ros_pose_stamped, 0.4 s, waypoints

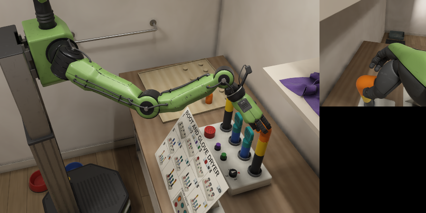R 632 -627 362, 56 -3 -83, -16 -99 -7, 49, tips 15 15 124, 24 79 125, 7 79 126, -10 40 65. Base. Camera -41 -1230 1187, 31 68 -67, 90 -43 -2
pose: {position: {x: 0.6323, y: -0.6274, z: 0.3620}, orientation: {x: -0.951, y: 0.085, z: -0.296, w: 0.009}}
gripper: {position: 0.0494}
thumb: {thumb_x: 0.0149, thumb_y: 0.0145, thumb_z: 0.1245}
index: {index_x: 0.0239, index_y: 0.0787, index_z: 0.1251}
middle: {middle_x: 0.0068, middle_y: 0.0792, middle_z: 0.1256}
ring: {ring_x: -0.0099, ring_y: 0.0405, ring_z: 0.0654}
base: {forward: 0.0000, left: 0.0000, turn_left: 0.000}

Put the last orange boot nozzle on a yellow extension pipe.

pose: {position: {x: 0.6053, y: -0.6002, z: 0.3815}, orientation: {x: -0.952, y: 0.127, z: -0.279, w: 0.019}}
gripper: {position: 0.0538}
thumb: {thumb_x: 0.0149, thumb_y: 0.0123, thumb_z: 0.1245}
index: {index_x: 0.0239, index_y: 0.0817, index_z: 0.1251}
middle: {middle_x: 0.0068, middle_y: 0.0812, middle_z: 0.1256}
ring: {ring_x: -0.0099, ring_y: 0.0404, ring_z: 0.0659}
base: {forward: 0.0000, left: 0.0000, turn_left: -0.001}
